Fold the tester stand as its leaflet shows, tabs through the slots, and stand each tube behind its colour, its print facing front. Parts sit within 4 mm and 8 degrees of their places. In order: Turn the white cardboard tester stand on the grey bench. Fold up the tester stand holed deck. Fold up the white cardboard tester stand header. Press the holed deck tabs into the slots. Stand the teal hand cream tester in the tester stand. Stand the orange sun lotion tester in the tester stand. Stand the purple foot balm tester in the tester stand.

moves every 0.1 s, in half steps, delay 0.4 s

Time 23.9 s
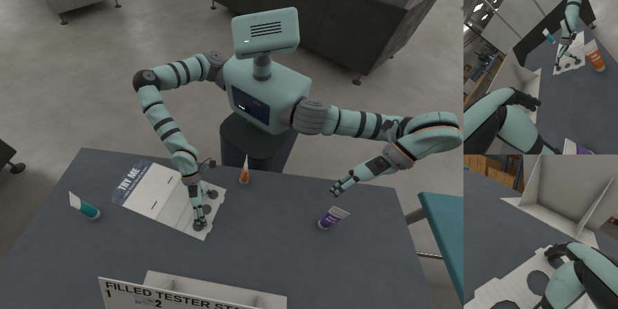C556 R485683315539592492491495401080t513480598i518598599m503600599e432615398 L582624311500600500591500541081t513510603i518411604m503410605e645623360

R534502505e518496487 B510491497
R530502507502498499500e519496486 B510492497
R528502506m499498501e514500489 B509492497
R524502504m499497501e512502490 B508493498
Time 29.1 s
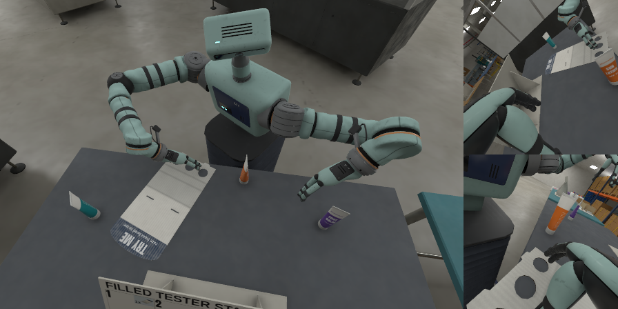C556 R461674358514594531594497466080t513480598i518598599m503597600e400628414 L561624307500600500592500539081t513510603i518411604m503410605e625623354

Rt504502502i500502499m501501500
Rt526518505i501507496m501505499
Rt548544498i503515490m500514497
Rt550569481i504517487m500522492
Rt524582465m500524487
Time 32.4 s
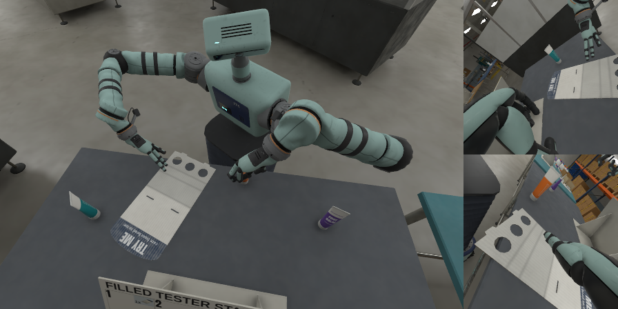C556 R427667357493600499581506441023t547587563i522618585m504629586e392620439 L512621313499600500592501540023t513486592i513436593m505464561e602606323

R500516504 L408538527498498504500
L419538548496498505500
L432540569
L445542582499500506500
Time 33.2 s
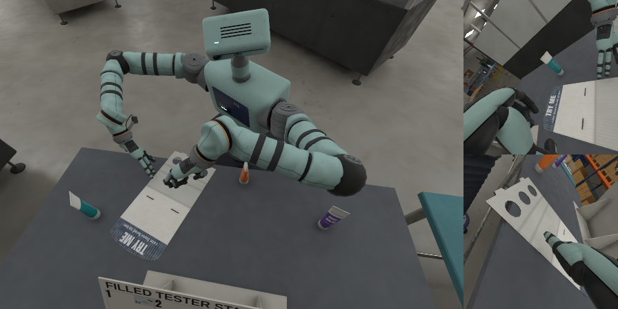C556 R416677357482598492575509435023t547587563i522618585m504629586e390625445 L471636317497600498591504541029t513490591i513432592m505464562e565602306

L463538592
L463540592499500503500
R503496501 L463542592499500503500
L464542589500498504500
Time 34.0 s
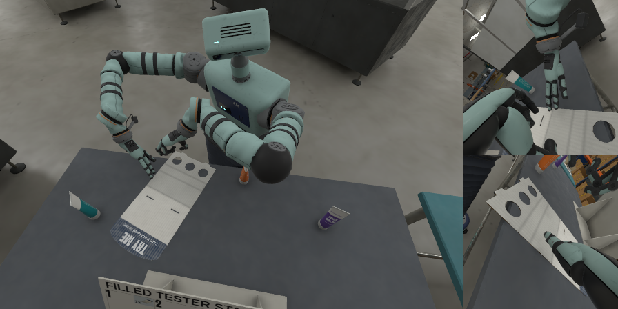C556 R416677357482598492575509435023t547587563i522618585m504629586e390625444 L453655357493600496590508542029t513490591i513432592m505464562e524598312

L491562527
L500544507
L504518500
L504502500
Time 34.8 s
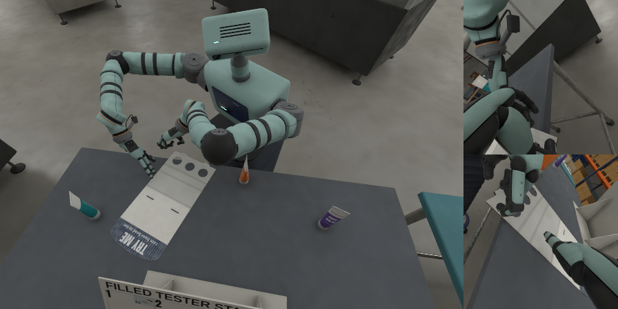C556 R416677357482598492575508435023t547587563i522618585m504629586e390625444 L444677378491599496590510543029t513490591i513432592m505464562e498608328

R503498498 L505496497
hold
L503498498
hold
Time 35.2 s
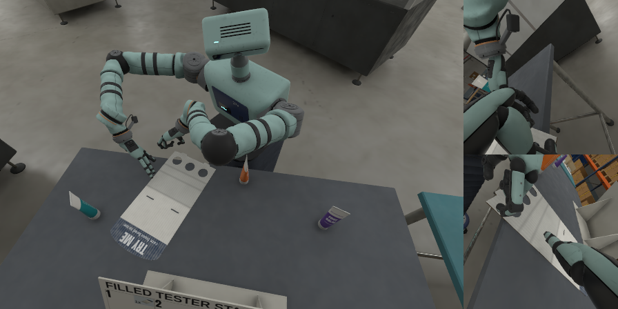C556 R416677357482598492575508435023t547587563i522618585m504629586e390625444 L444677378491599496590510543029t513490591i513432592m505464562e498608328

hold
R503514501 L502518499
R506530501 L501536497
R504534500 L500534496
R503532501 L500524496
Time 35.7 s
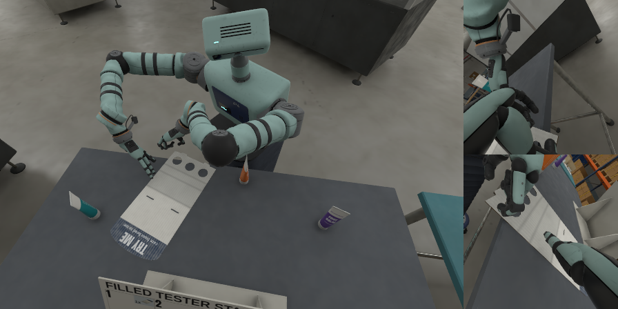C556 R416677356482598492575508435023t547587563i522618585m504629586e390625444 L444678378491599496590510543029t513490591i513432592m505464562e498608327

R503524501 L500510493
R503512501 L499500491
R503508501i501501498 L497498488
R504506500i501498501m501499502 L497498488
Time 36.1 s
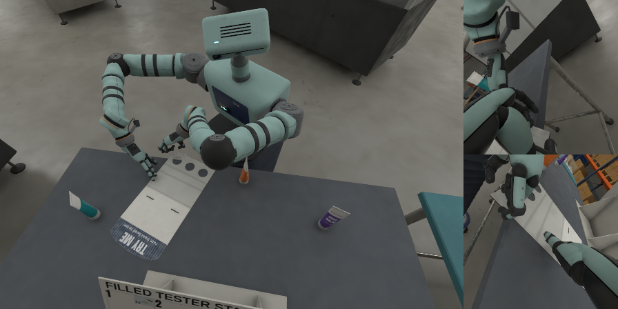C556 R416683356482598492575509435023t547587563i522618585m504629586e390628444 L444684377491600496590510543029t513490591i513432592m505464562e497612327

R504506500502500503500i502501498m501498502 L499496491
Ri503501498m502498503 L501494494
Ri503501498m502497503 L501488497t499499500
Ri503500498 L501482497
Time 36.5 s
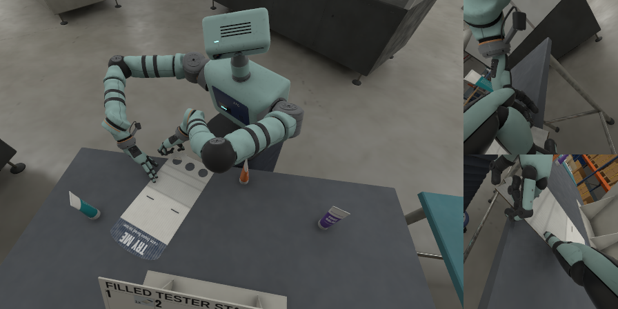C556 R416686357483598491575507434025t547587563i521620582m503630584e390630444 L443685375491599496590510543029t513490591i513432592m505464562e498614325

Ri504500498m502498502 L500474496t498499500
R503502501i504500498m502496504 L501468494
Ri504500497 L499462491
L496456486t497498499
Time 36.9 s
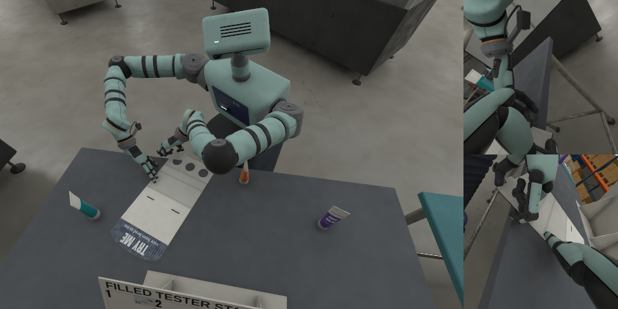C556 R416686357484598490575506434026t547587563i521621581m503631584e390630444 L442684374491599496590510543030t514490591i513432592m505464562e498614324

Ri504499498m503496504 L493450481
Ri503499498 L490448476
Ri502500500m504494507 L487448468t497498499
Rm504493508 L483450461
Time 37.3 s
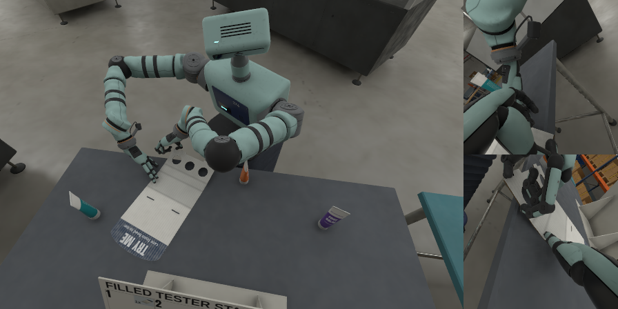C556 R416686356484598491575506434026t547587563i521621581m503630583e390630444 L442679373491599496590510543030t514490591i513432592m505464562e500610324

Ri500500502 L482458457t497498499
Ri499499502m505495506 L481466455
Rm505495506 L483476459t498498499
Ri498499502 L488484470498500501500
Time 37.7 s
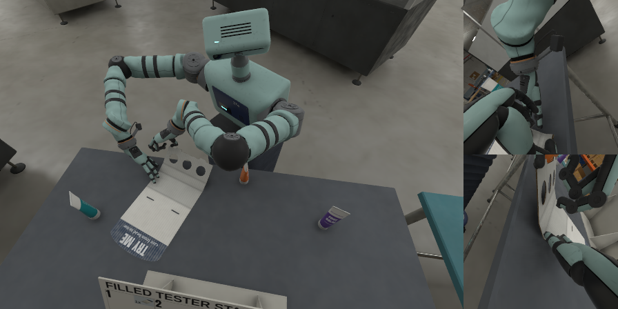C556 R416686356483598491575507434026t547587563i525621578m502631583e390630444 L439668368491599496590510543030t513490591i513432592m505464562e506604321

Rm505494507 L508496505496502500500
R501502502i498499502m506493508 L527504540494506499500t499502501i499498501
Ri498498503 L541500554487512494500t500509507i499492508
R501500502i497498503m506492509 L548496557480518491500t500515512i499487513
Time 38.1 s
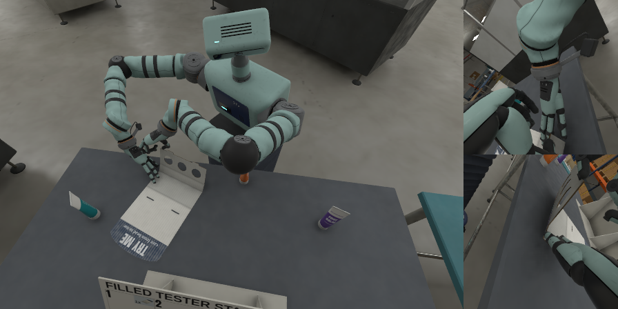C556 R416686356483598491575506434026t547587563i525621579m502630583e390630444 L435660359491600496590510543028t512488590i513432592m505464562e511603318

R503488501 L548494550477520491500t501517512i500486511
R504474500i498499501m505493507e502478489 L544496541477522491500t499515507i501490505
R504464502m503493507 L541500531477522491500t502509502
R499464498i501501500m499500500 L540504527479522492500i501496499
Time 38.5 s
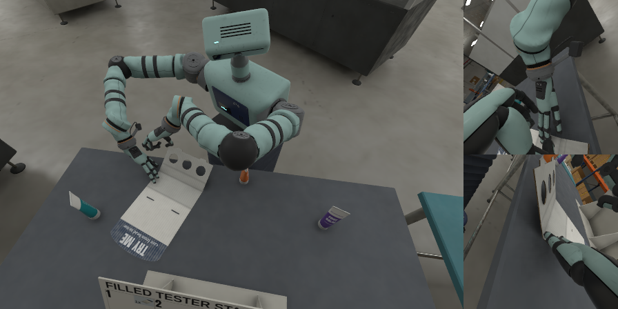C556 R416686356484598491575506434026t547587563i524621580m503630584e390630444 L440660365493599490592510538031t511490592i512429594m505464562e509600321

R486476471m496505495 L538508523479522492500
R472492440i501500500 L535514518477522493500t500501500
R471508435m497504495 L534522512478522495500
R479518447i500501498 L531528509479522497500
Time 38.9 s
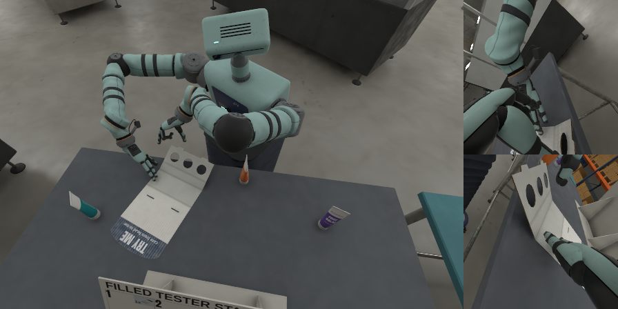C556 R416682356483598491575508434021t547587563i521620582m508623592e390626444 L449660373496596474597510521057t511509604i513414605m505464562e506593328

R488522470i500502498 L529534508479522497500
R496522490 L529538508480522498500
R502520499 L521544508483518499500
R503516501i500502498 L515544505487514501500
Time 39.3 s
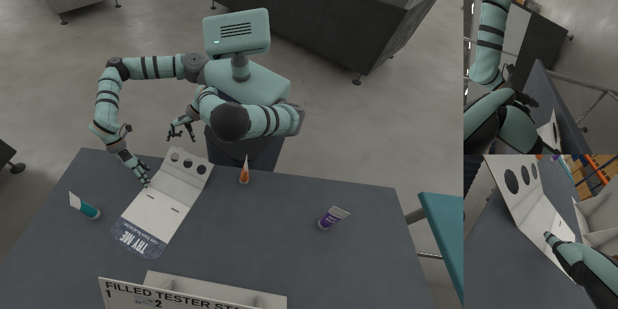C556 R411680347483598492575508435024t547587563i522619583m504628587e392628435 L456664377494591458600508503061t513510603i513411604m505464562e503590333

R503510501i500500499m500499501 L508528502493508500500
Rm501499502 L504508500
Ri501499501m501499502 L503498498500500500500
Ri501499501
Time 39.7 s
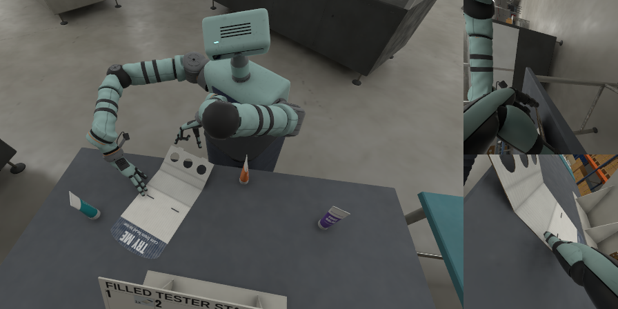C556 R409685342482598492575508435025t547587563i522621582m504629586e392632431 L461671378488584448599506487060t512510603i513411604m505464562e498593338

Ri501500500m501498503
Ri501499501
Ri502499500m501498502
Ri502499500m502498503
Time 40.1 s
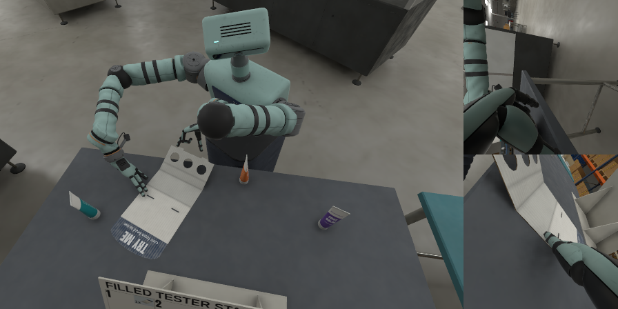C556 R409686342483598491575506434026t547587563i522621581m503631584e392633432 L462676378486582444598505482060t512510603i513411604m505464562e495596339

Ri502499499
Ri501499500m502497503
Ri501499499m502498502
Ri501499499 L503498501
Ri501500497m501497503
Ri501500498m501496503
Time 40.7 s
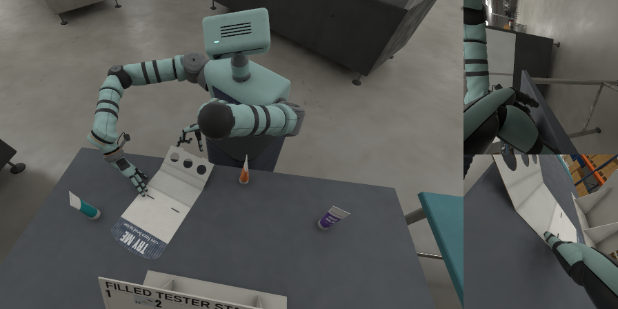C556 R409686342484598490575506434026t547587563i522621581m503630584e392633432 L462676378486582444598505482060t512510603i513411604m505464562e495596339

Ri502501496m501496504
Ri502501495
Ri501500499m501494507
Ri499501500
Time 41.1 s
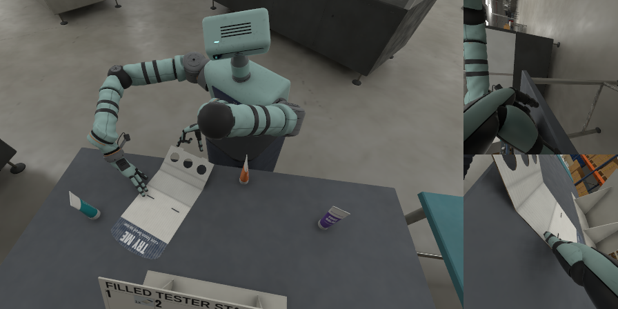C556 R409686342484598490575506434026t547587563i522621581m504630584e392633432 L462676378486582444598505482060t512510603i513411604m505464562e495596339

Ri498499505m502494507
Rm502495505
Ri499498503m502495506
Ri500498502
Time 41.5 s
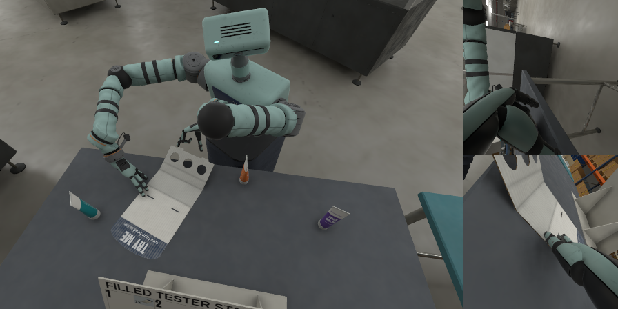C556 R409686342483598491575506434026t547587563i524622576m503630583e392633432 L462676378486582444598505482060t512510603i513411604m505464562e495596339

Rm502495506
Ri500498502
Rm502494507
Ri500498502
Ri500498503m502493507
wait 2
Rm503493507
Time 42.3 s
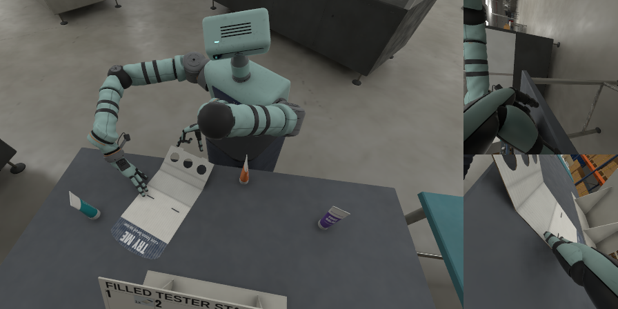C556 R409686342484598490575506434025t547587563i522621580m503630585e392633432 L462676378486582444598505482060t512510603i513411604m505464562e495596339

Rm503493508
hold
hold
hold
hold
Ri500498502
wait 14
Ri500499501
hold
L498498494
Rm502492507 L491500478
L485490465
L483464461
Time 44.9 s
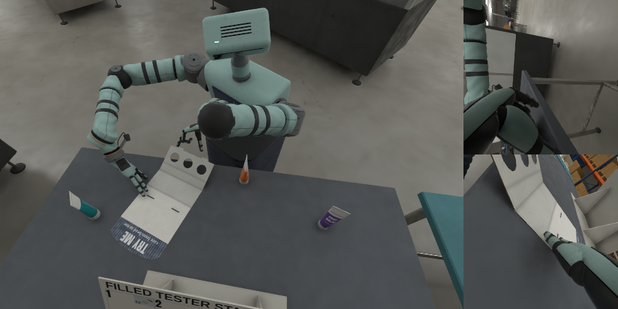C556 R409686342484598490575506434025t547587563i523620581m504629585e392633432 L462676378486582444598505482060t512510603i513411604m505464562e495596339

L482440460
Rm502491508 L478426450501500502500
L473424439503498501500
L470432429i499500500
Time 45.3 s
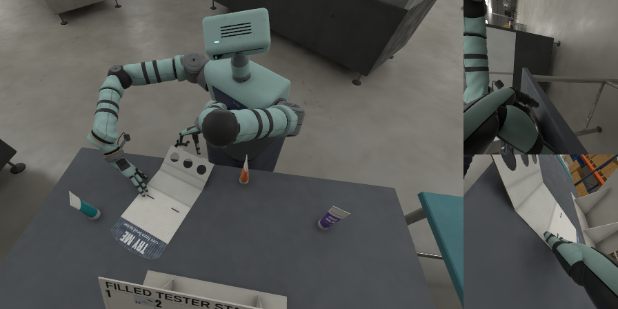C556 R410686342484598490575506434025t547587563i523621581m504629585e392633432 L459675373486582444598505482060t512510603i513411604m505464562e498597334

Rm502493507 L463444422503500501500
Ri500499502 L461456416504500500500
L462466417504500500500i499500500
Rm503493507 L468478430503500501500
